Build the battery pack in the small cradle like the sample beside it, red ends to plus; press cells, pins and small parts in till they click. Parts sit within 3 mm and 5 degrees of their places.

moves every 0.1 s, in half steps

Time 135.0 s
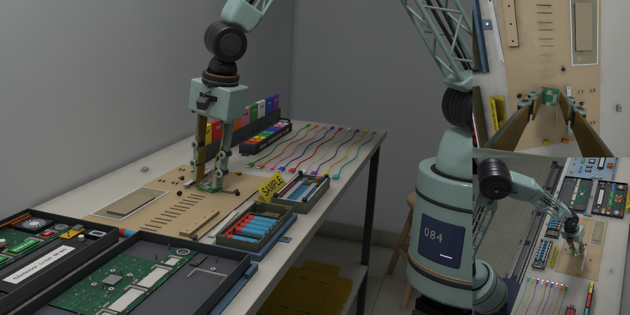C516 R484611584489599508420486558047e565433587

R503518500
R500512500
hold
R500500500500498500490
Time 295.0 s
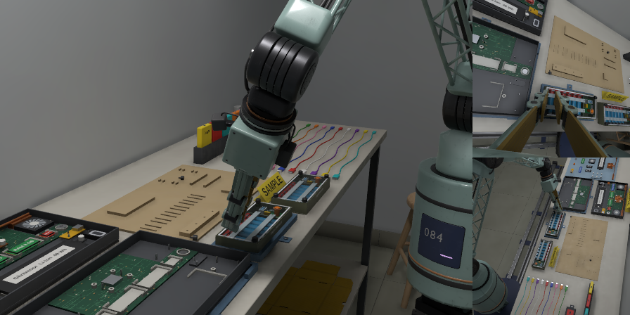C516 R499602495479587544532464588019e578447520

R486502506534430486500
R487500507535430485500
R487500507537430483500
R486500508537430483500
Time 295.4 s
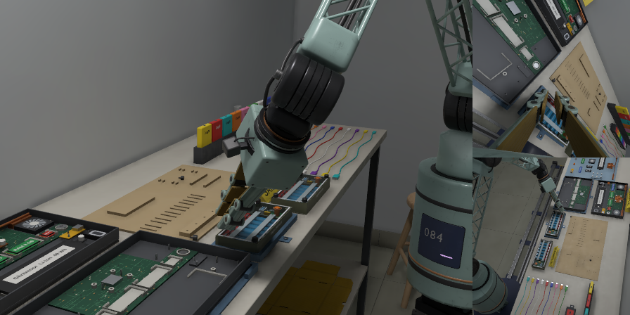C516 R496602497464579551478440577019e580450515

R487502507537432483500
R486502508538434482500
R487500507541434482500
R486500508541434482500
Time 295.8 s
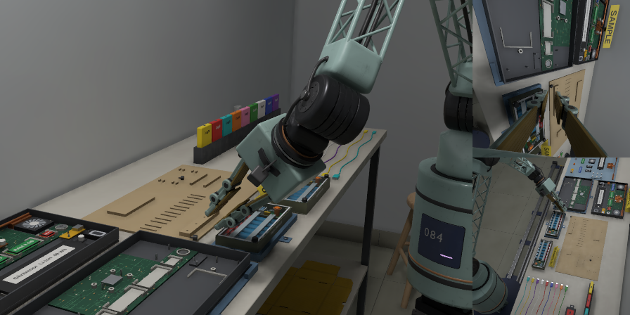C516 R493602498449570550438430535019e583450512

R487500510541436482500
R486500511543436483500
R487502510544436485500
R487500510545438486500
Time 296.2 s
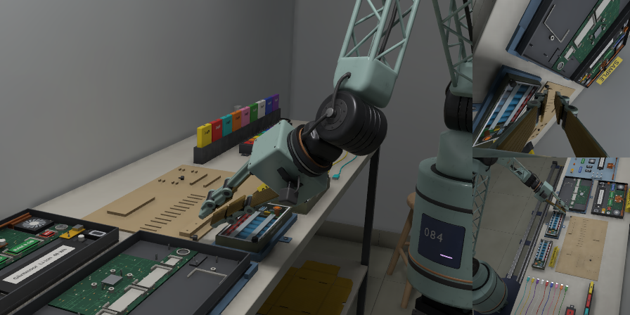C516 R490602501434562543426437477019e585449511

R486500511547438485500
R484500513548438486500
R484500513547440488500
R486500511547440490500
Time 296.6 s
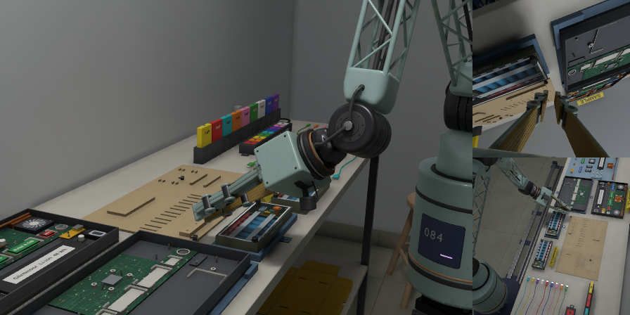C516 R486602503423555531444464425019e584448514

R484500513547440490500
R487504510542448492500
R489506508535456493500
R491514506525468494500
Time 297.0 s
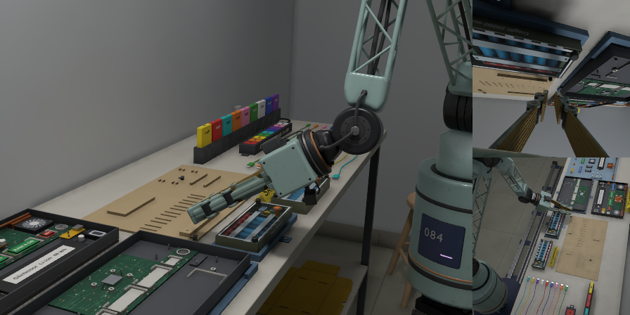C516 R484603505417553516477493403019e581447518

R494518506517478497500
R497520503510486499500
R497516503
R499512499500498500500
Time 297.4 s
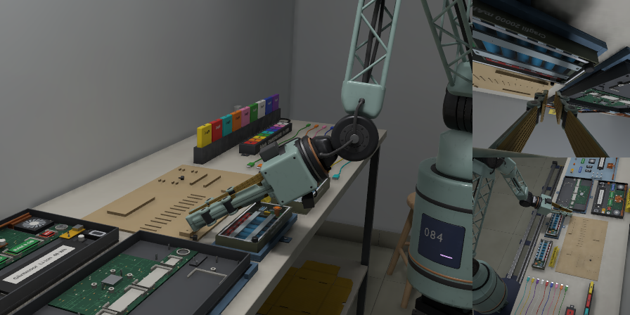C516 R483607506416553512485500401019e577449519

R500512500
R501508501
R500506500
R500504500
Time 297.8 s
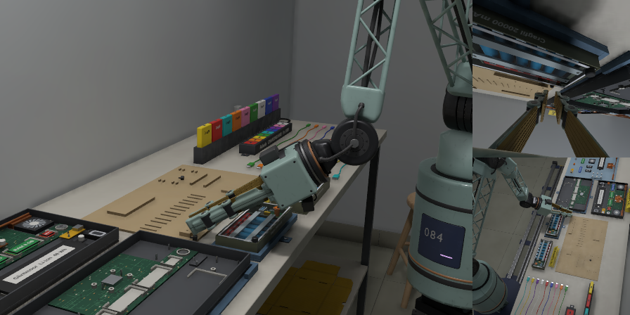C516 R483609506416553512486500401019e576450518

R500504500
hold
hold
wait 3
R499510501
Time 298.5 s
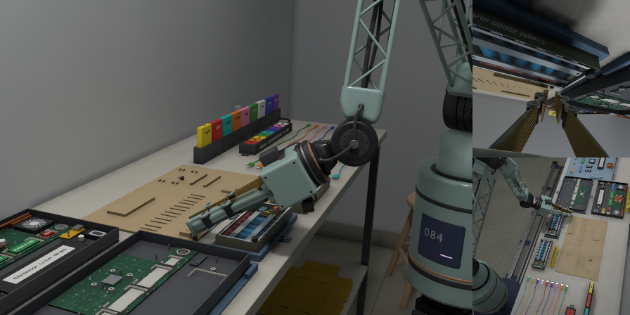C516 R483609506416553512485500401019e576451518

R499520501
R499522501
R501518501
hold
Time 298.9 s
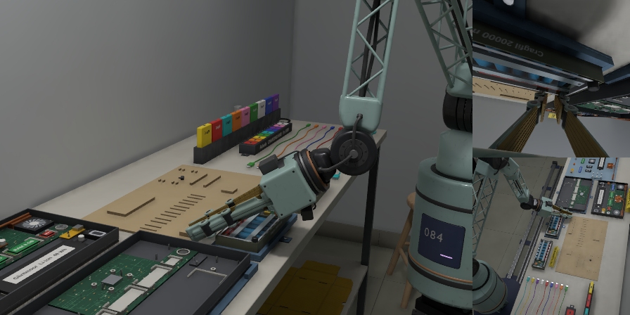C516 R483614506416553512485500401019e573454515

R500504500
hold
R500500500501500499481
hold
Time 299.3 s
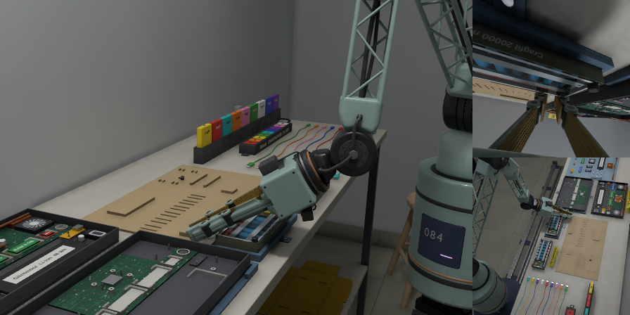C516 R483614506416553513485500401018e573454515

hold
hold
hold
hold
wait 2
